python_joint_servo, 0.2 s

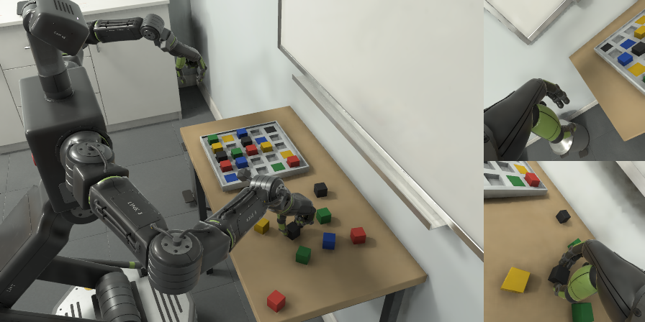R joints 76 76 -86 110 69 -47 23, 479 -329 791, 0 0 -100, 95 30 0, 34, tips 15 23 124, 24 72 125, 7 71 125, -10 40 66, -21 39 59. L joints 96 82 -86 121 75 -68 37, 441 338 913, 0 0 -100, -100 9 0, 37, tips 15 -21 124, 23 -73 125, 6 -73 125, -10 -41 66, -21 -39 59. Torso joints 296. Base. Camera 45 -1077 1669, 30 74 -61, 92 -40 -3
right.servo_j([1.323, 1.324, -1.506, 1.921, 1.209, -0.821, 0.407])
right.gripper.move(0.034)
right.move_thumb(0.015, 0.023, 0.124)
right.move_index(0.024, 0.072, 0.125)
right.move_middle(0.007, 0.071, 0.125)
right.move_ring(-0.010, 0.040, 0.066)
right.move_little(-0.021, 0.039, 0.059)
left.servo_j([1.682, 1.438, -1.498, 2.114, 1.309, -1.184, 0.639])
left.gripper.move(0.037)
left.move_thumb(0.015, -0.021, 0.124)
left.move_index(0.023, -0.073, 0.125)
left.move_middle(0.006, -0.073, 0.125)
left.move_ring(-0.010, -0.041, 0.066)
left.move_little(-0.021, -0.039, 0.059)
torso.move(0.296)
base.move(0.000, 0.000, 0.000)

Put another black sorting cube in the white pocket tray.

right.gripper.move(0.024)
right.move_thumb(0.015, 0.027, 0.124)
right.move_index(0.024, 0.068, 0.125)
right.move_middle(0.007, 0.066, 0.125)
right.move_little(-0.021, 0.039, 0.060)
left.move_index(0.023, -0.072, 0.125)
left.move_little(-0.021, -0.040, 0.059)
